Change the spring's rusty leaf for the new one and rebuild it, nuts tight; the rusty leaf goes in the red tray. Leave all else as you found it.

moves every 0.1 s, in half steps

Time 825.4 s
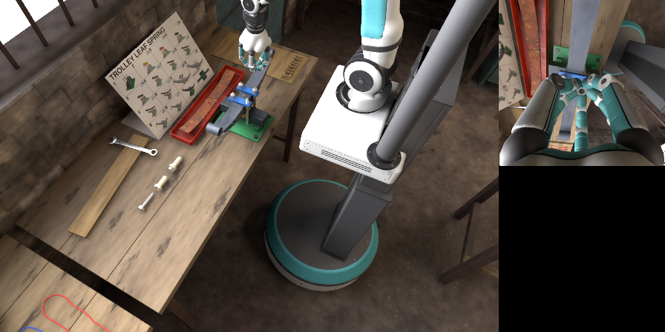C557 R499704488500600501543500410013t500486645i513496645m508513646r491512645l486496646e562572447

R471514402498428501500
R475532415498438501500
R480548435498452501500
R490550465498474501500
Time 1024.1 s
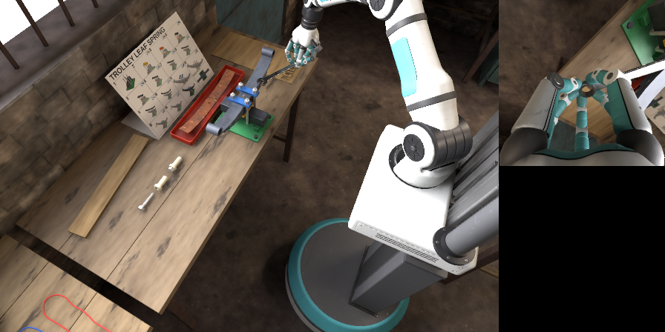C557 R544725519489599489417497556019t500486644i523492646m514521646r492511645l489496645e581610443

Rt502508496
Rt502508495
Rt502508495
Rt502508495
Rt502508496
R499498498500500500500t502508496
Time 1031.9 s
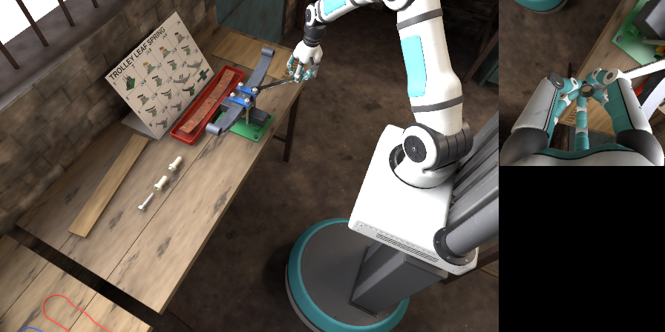C557 R545725500490599495436498577019t500486644i523492646m514521646r492511645l489496645e581596432

Rt502508495
Rt502508495
Rt502508495
R500498494501502502500t502508496
R502498489501506502500t502508496
R504496486498506501500t502508496
R504496486498506501500t502508496
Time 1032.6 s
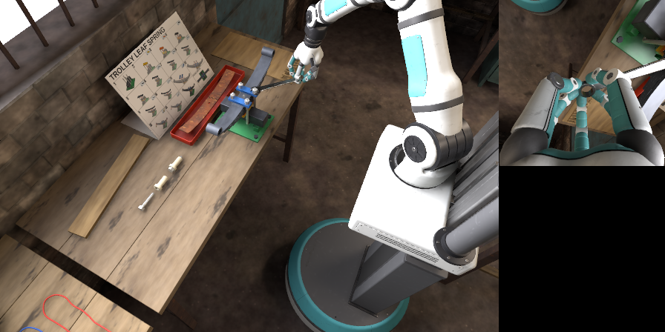C557 R546725498490599495438498579019t500486645i523492646m514521646r492511645l489496645e582595431

R504498486501508502500t502508496
R504496486501508502500t502508495
R502496487500506500500t502508495
R502496487500506500500t502508495
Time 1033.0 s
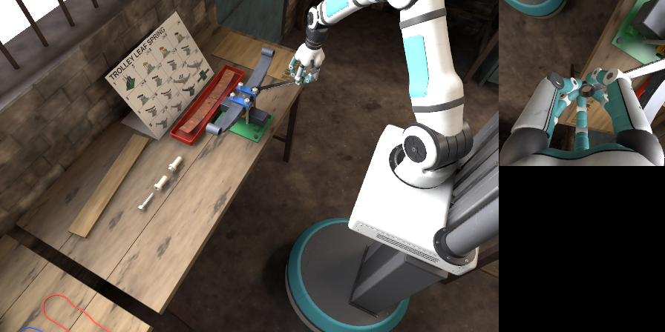C557 R546725496490599496442498582019t500486644i523492646m514521646r491511645l489496645e582594429

R504498486499508503500t502508496
R502498487499508503500t502508496
R502496487501506502500t502508496
R502496487501506502500t502508496
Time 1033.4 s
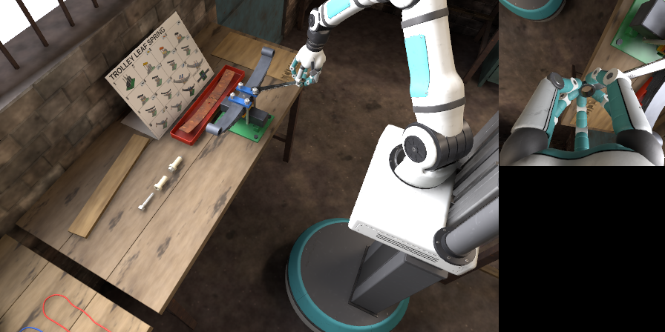C557 R547725494490599496447498585019t500486645i523492646m514521646r492511645l489496645e583593428

R501496485500506500500t502508495
R502496487500506500500t502508495
R502498487501508502500t502508495
R501498485499508503500t502508496
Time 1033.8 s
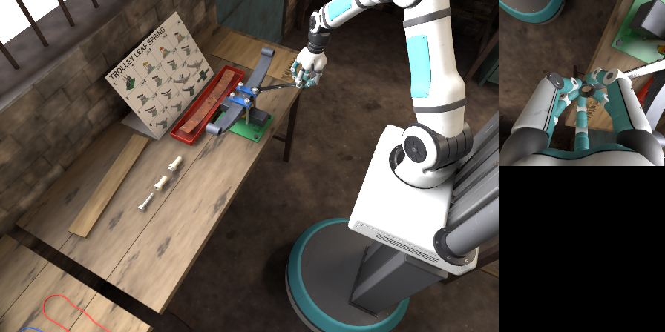C557 R548725491490599497451498587019t500486644i523492646m514521646r492511645l489496645e583591427

R502496487499506503500t502508496
R500496487501506502500t502508496
R499496485500506500500t502508496
R501496485500506500500t502508496
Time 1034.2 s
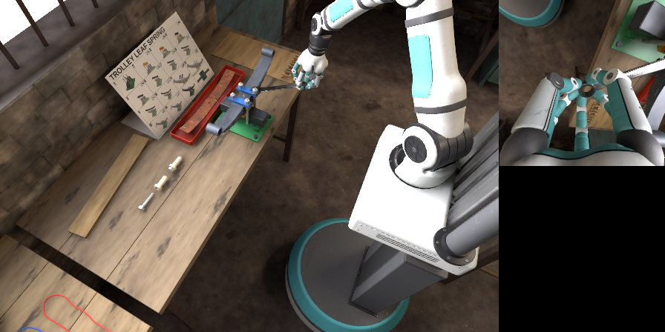C557 R548725489490599497455498589019t500486645i523492646m514521646r491511645l489496645e583590425

R500498487501508502500t502508495
R500498487501508502500t502508495
R501496485499506503500t502508495r516491490
R501496483498506501500t502508496l507505496
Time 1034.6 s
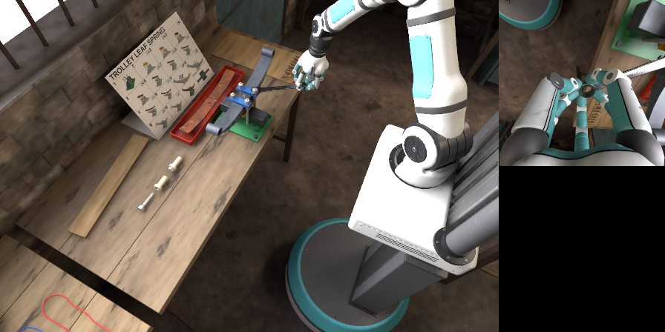C557 R548725487489599498460497592019t500486644i522492646m514521646r491511645l489497645e584589424

R501498497500498500500t502507496
R500498500t502507496m486473481l507504496
Rt502507496
Rt502507496
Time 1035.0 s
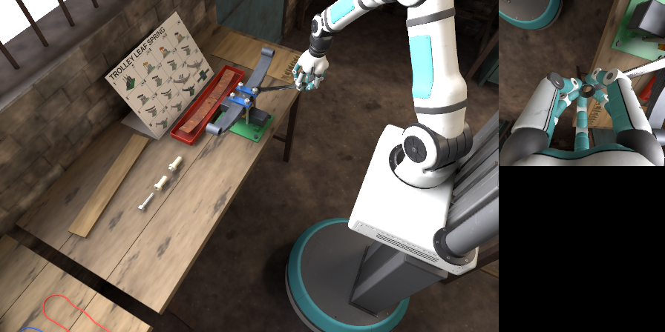C557 R548725488490599498459497591019t500486644i522492646m514521646r492511645l489497645e584589424

R501498496t502507496
Rt502507496
Rt502507496
R501498491501504502500t502507496
R501498489t502507496
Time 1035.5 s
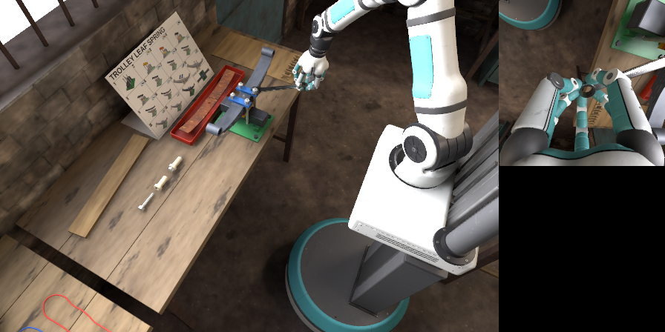C557 R548725487489599499461497592019t500487644i522492646m514521646r492512645l489497645e584589424

R501496491498502501500t502507496
R501498491t502507496
Rt502507496l507503496
Rt502507496r516490489
Rt502507496
Rt502507496
R501498491t502507496
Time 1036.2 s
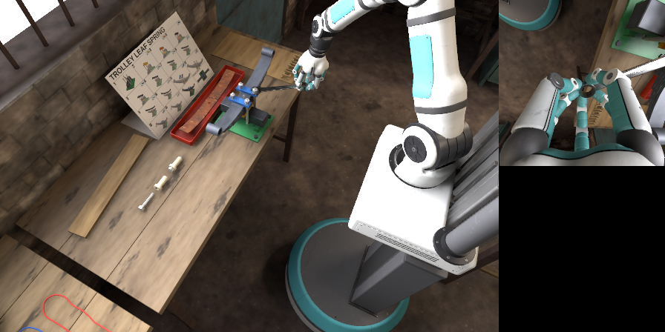C557 R548725487489599498461497592019t500487644i522492646m514521646r492512645l489497645e584589424

R502498489500502500500t502507497
R502498487t502507497
Rt502507497
Rt502507496
Rt502507496i475515482
Rt502507496
Rt502506496
Rt502506496
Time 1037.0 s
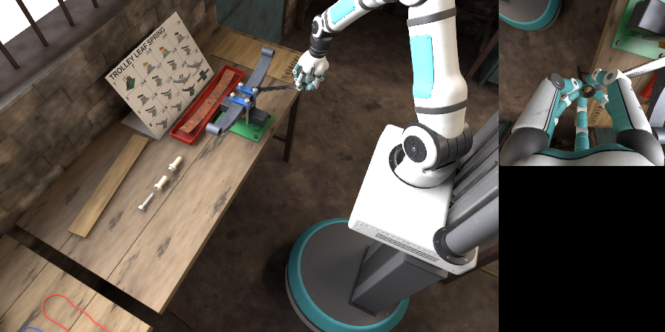C557 R549725487490599499462497592020t500487644i522493646m514522646r492512645l489497645e584588423

R501500489498502501500t502506496
R502500487t502506497
R502498487498502501500t502506497m485473481r517489489
R502498487t502506497
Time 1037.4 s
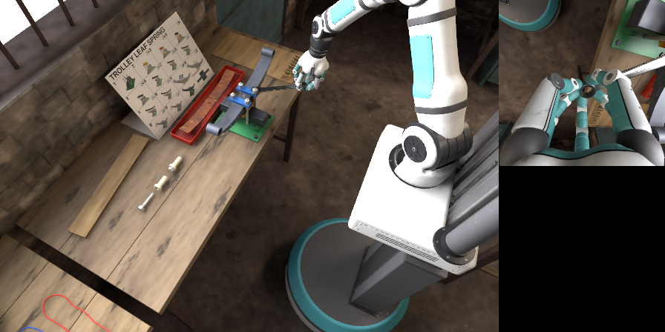C557 R548725487490599499463497593020t500487644i522493645m514522646r491513645l489497645e584588423

Rt502506497
Rt502506496i476515482r517488488
Rt502506496
Rt502506496
Rt502506497
R501500491498498501500t502506497
R501500497498494501500t502506497
R499498503498492501500t502506497
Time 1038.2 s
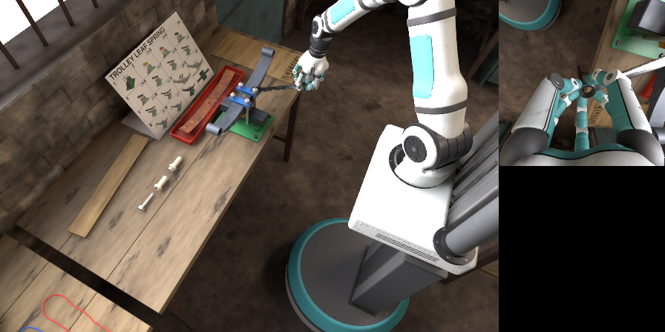C557 R548725487490599499461497592020t500487644i522493645m514522646r491512645l489497645e584589423

R498498507499492503500t502506497
R499498509499492503500t502506497
R499498504t502507497
Rt502507496
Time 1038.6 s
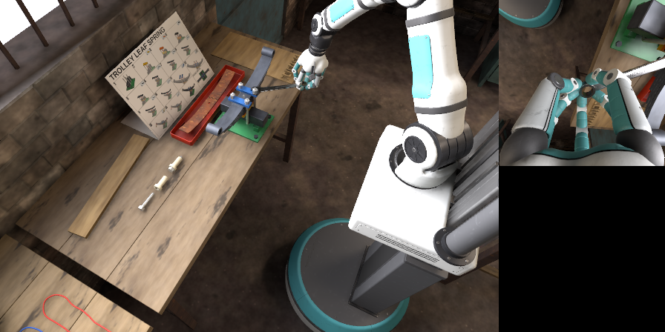C557 R548725489489599497457498590020t500486645i522493646m514521646r491511645l489496645e583590425

Rt502507496
Rt502507496
Rt502507496l507504496
Rt502507496
R500498500t502507496
R499498504500498500500t502507496
R499498504500496500500t502507496
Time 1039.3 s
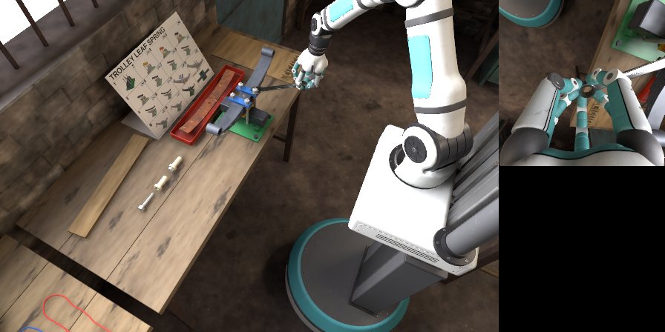C557 R548725489490599497456498590019t500487644i522493646m514521646r491512645l489496645e583590425

Rt502506496
R500496500t502506496
R500496500501500502500t502507497
Rt502507497l507505496
R501498497t502507497
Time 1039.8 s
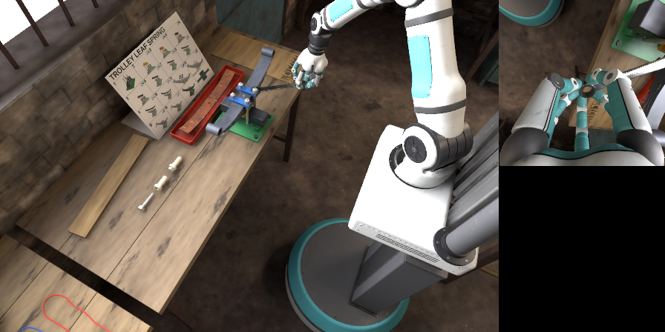C557 R548725490490599497455498589020t500487645i522493646m514521646r491512645l489497645e583590426

Rt502507496
R506496500t502507496
R519494506t502507496
R532490512t502506496
R542484517t502506496
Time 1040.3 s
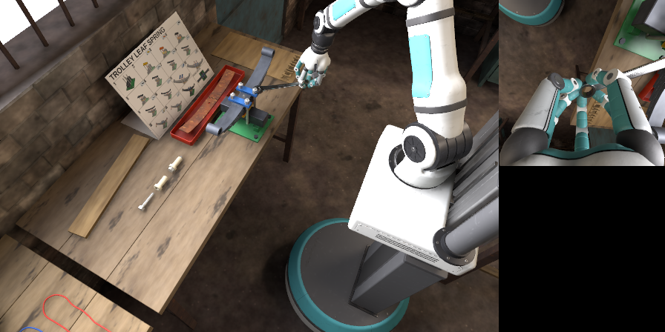C557 R552724491490599497455498589019t500487644i523493646m514521646r492512645l489497645e585590426

R541468516t502506497
R529442505500502500500t502507497m486473481
R512434479500510500500t502507497
R497450442501522502500t502507496
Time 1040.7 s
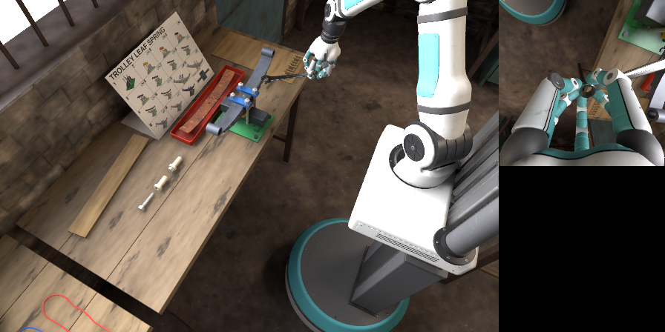C557 R558714492490599498458497591019t500487645i523493646m514521646r491511645l489497645e590585420

R489470413501530502500t502507496
R486484403500534500500t502507496
R487492401498534501500t502506496
R488496403499534503500t502506496
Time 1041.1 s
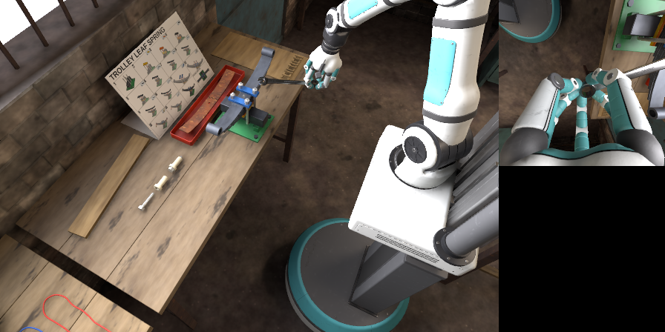C557 R554710472489599501481497598019t500487644i523493646m514521646r492511645l489497645e592577405

R487500405499534503500t502506496
R486504403499534503500t502507497
R487512407499532503500t502507497
R489528419498528501500t502507497
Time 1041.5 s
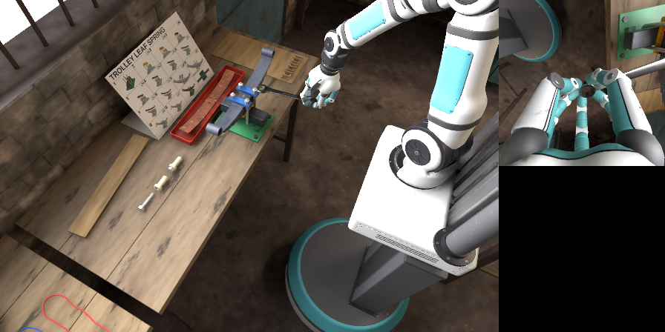C557 R551712451489599504507497600019t500487645i523493646m514521646r491511645l489497645e594573393

R489542443498522501500t502507496
R485548475t502507496l507505495
R482542498t502507496
R477528506501500502500t502506496
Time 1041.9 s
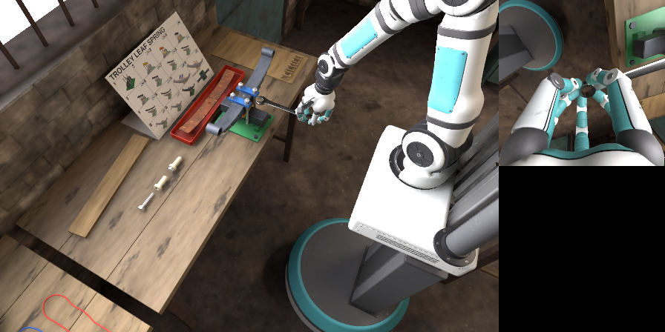C557 R548722444490599504517498599019t500487645i523493646m514521646r492511645l489497645e588575397

R480514505t502506496
Rt502506496
R500498500t502506497
Rt502506497
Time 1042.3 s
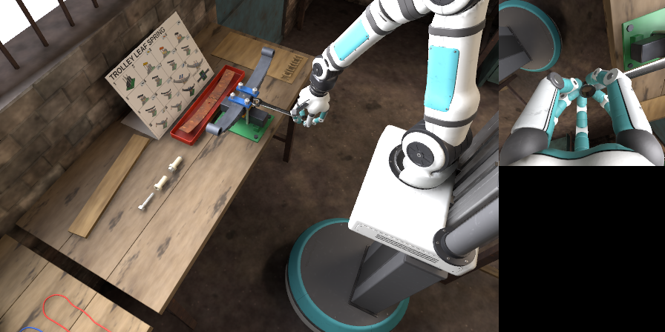C557 R545724445490599504517497599019t500487644i523493646m514521646r492511645l489497645e586576399

Rt502506497
Rt502507497
Rt502507497
Rt502507497
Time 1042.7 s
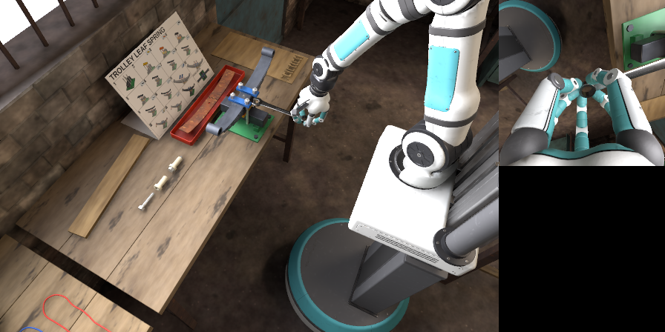C557 R545724445490599504517497599019t500487645i523493646m514521646r492511645l489497645e586576399

Rt502507496
R503498503t502507496
R503500503t502507496l506506496
Rt502506496
Rt502506496
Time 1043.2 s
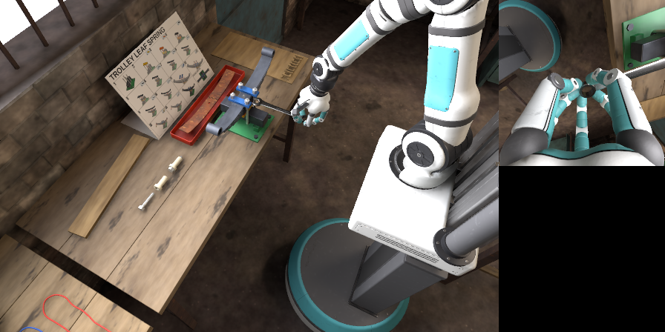C557 R545724445490599504517497599019t500487644i523493646m514521646r492511645l489497645e586576399

Rt502506496l507505496
Rt502506497
R500500500501498504500t502506497i475515482
R497504503502496506500t502506497
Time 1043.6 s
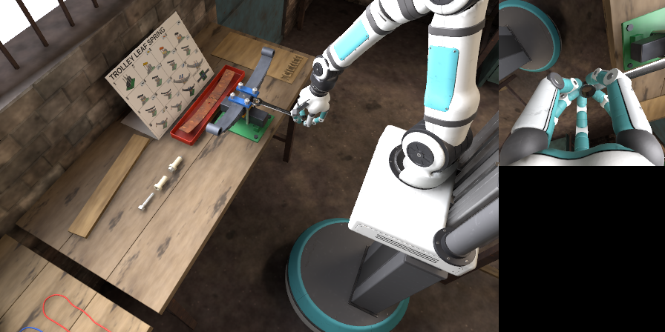C557 R545724445489599505516497599019t500486644i523493646m514521646r491511645l489497645e586576399

R498506505502494506500t502507497
R495504504t502507497
R492502503t502507496
R492500501t502507496
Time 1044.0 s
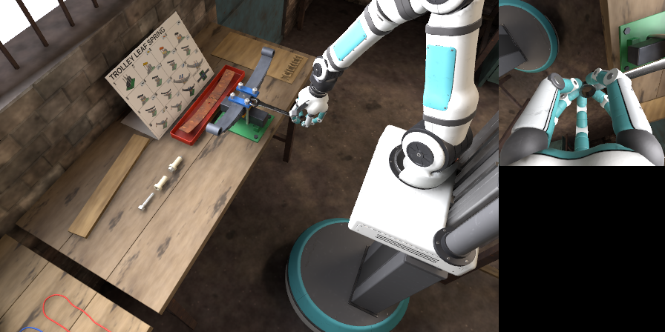C557 R543726446487599505514497599019t500487645i523493646m514521646r492511645l489497645e584577401

R492498501501500502500t502507496
R490498501t502506496
R490498501t502506496
R490498501t502506496
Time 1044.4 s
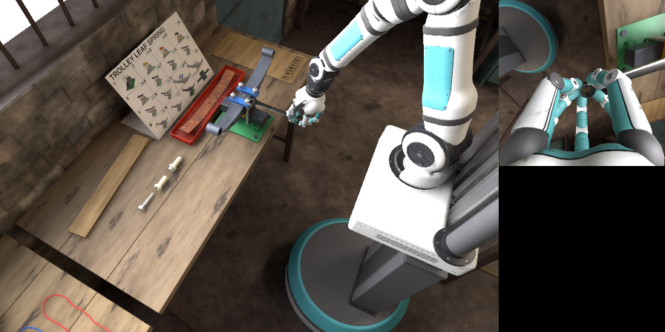C557 R541726446486599505514497599019t500487644i523493646m514521646r491511645l489497645e583578401

R491496503t502507497r517490489
R492496503t502507497
R492498501t502507497l507506496
R490498501t502507496
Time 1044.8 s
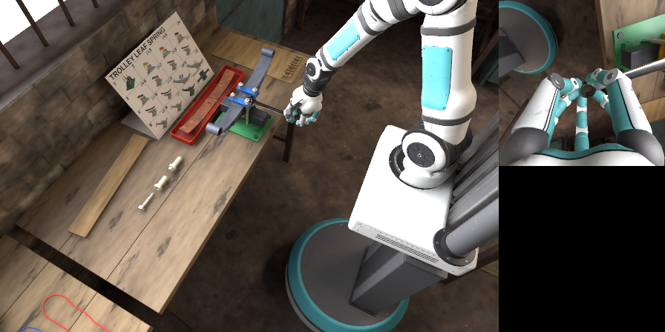C557 R538726447486599505514497599019t500487645i523493646m514521646r491511645l489497645e582578402

R492498501t502507496m487473481
Rt502507496l507506495
Rt502507496
R501496502t502507496
Rt502507496
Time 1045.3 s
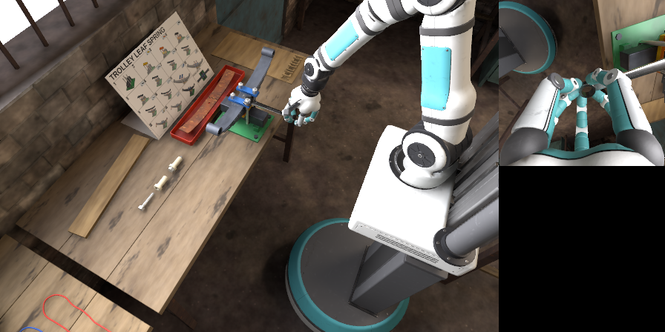C557 R537726447486599505514497599019t500487645i523493646m514521646r491511645l489497645e582578402

R499498498t502507496
R496498495501502502500t502507496
R496498493501506502500t502507496
R495498491503506501500t502507496
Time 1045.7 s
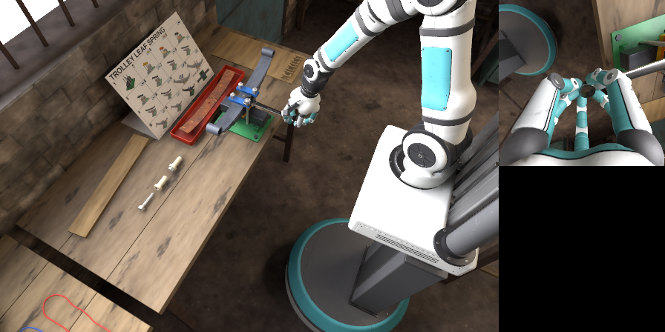C557 R537726446486599506517497599019t500487645i523493646m514521646r491511645l489497645e581578402

R495498491503506501500t502507496
R494496489501506502500t502507496
R494496489501506502500t502507496
R495498491500506500500t502507496
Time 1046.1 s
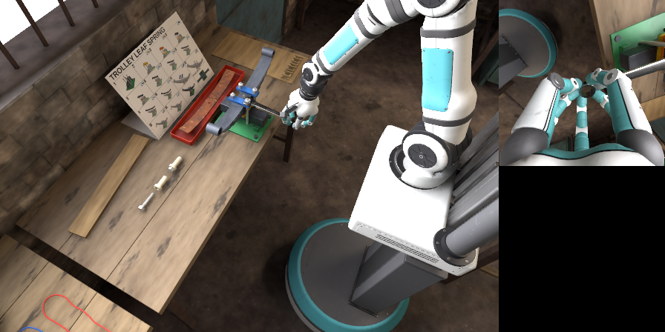C557 R536726443487599507521496598019t500487644i523493646m514521646r491511645l489497645e581578400

R495498491500506500500t502507496
R494498489501508502500t502507496
R494498489501506502500t502507496
R492498490501506502500t502507496
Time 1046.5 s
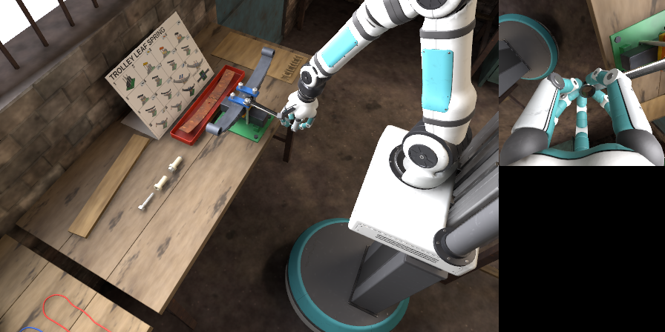C557 R534726441487599507526496596019t500487644i523493646m514521646r491511645l489497645e581578399

R492498490501506502500t502507496
R492496490501506502500t502507496
R493496492501506502500t502507496
R493498492501506502500t502507496
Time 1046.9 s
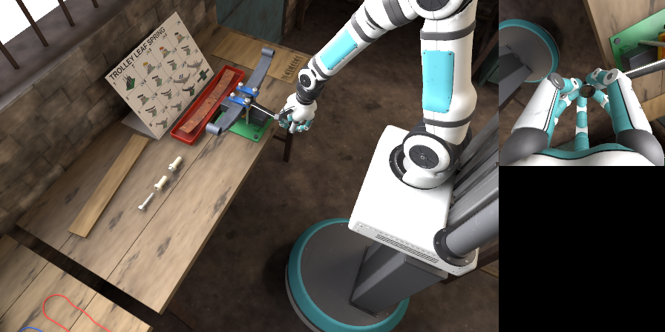C557 R533726439487599508531497595019t500487644i523493646m514521646r491511645l489497645e580577398

R493498492500506500500t502507496
R493498492500508500500t502507496
R492498490501508502500t502507496
R492498490501506502500t502507496
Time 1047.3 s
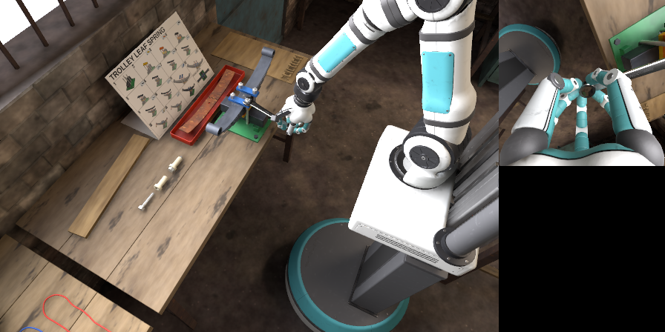C557 R531726437488599508536497593019t500487644i523493646m514521646r491511645l489497645e579577397

R493498492501506502500t502507496
R493498492501506502500t502507496
R493498492501506502500t502507496
R492498490500506500500t502506496
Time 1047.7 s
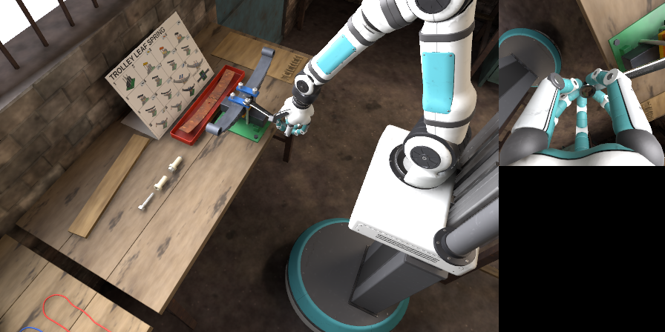C557 R530726436488599509541497591020t500487644i522493645m514522646r491512645l489498645e579577396

R503498501500498500500t502506497r517489489
R503498503501496502500t502506497
Rt502506497
Rt502506497
Rt502506497
Rt502506497
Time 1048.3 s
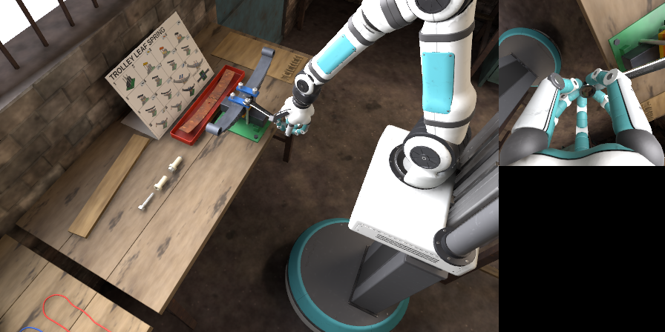C557 R531726436488599509540497592020t500487644i522493646m514522646r491512645l489498645e579577396

R497498499500502500500t502506497
R496498495500504500500t502506497
R496498495t502506496
Rt502506496r517488488
R497498497501500502500t502506497l507504496
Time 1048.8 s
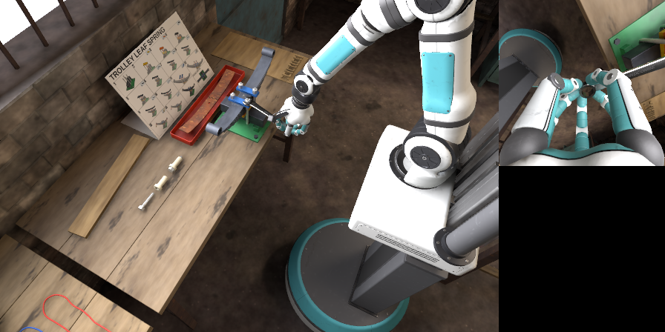C557 R530726436488599509541497591020t500487644i522493645m514522646r491512645l489498645e579577396

Rt502506497
Rt502506497
Rt502506497
Rt502506497
Rt502506497
R496498493501502502500t502506496
R494498494501504502500t502506496
Rt502506497
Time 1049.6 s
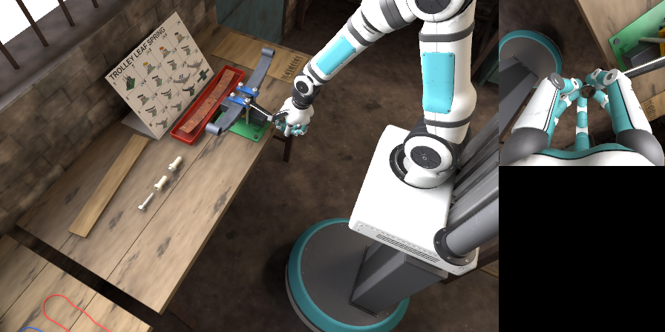C557 R530726436488599509543497590020t500487644i522493645m514522646r491512645l489498645e579577396

Rt502505497
Rt502506497
Rt502506497
Rt502506497
Rt502506497m486472481
R494498494t502506497
R493498492t502506497
R493498492501502502500t502505497i477514483l508503496
Rt502505497r518487487
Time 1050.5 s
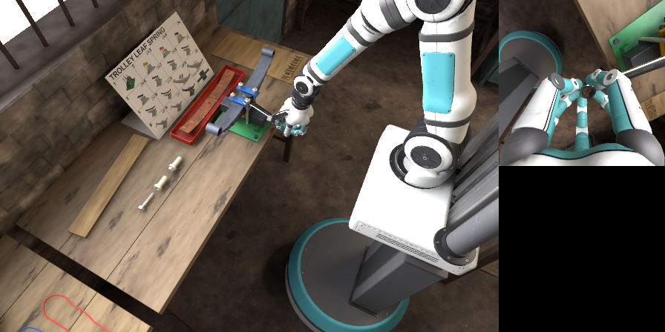C557 R530726436488599509544497590021t500487644i522494645m514523646r491513645l489498645e578577396

Rt502505497
Rt501505497
Rt501505497i477514483
Rt501505497
Rt501505497
R497496497500496500500t501505497
R501496502500492500500t501505497l508503495
R504498507501490502500t501505497
